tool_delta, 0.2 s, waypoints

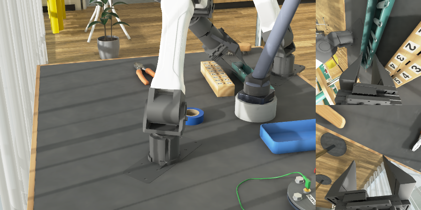R 92 397 1562, 1 100 -2, -65 0 -76, 75. L 224 481 1311, 63 74 24, -73 67 -16, 30. Camera 525, -1 42 91, 100 2 0

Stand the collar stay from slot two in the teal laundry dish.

L499502488499500499517
